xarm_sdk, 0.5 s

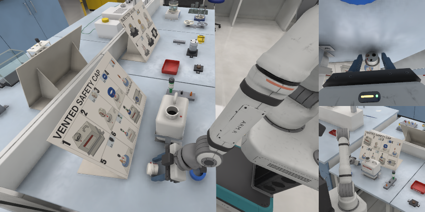R 438 419 23, 61 30 -73, -44 90 1, 57. Base. Camera 344 571 582, 30 -58 -76, -89 -46 0
arm.set_servo_cartesian([438.2, 419.1, 23.1, 179.5, 42.7, -154.5])
arm.set_gripper_position(443)
base.move(0.0, 0.0, 0.0)

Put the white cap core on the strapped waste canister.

arm.set_servo_cartesian([438.5, 419.2, 20.1, 179.6, 43.2, -154.6])
arm.set_gripper_position(420)
base.move(0.2, 0.0, 0.0)
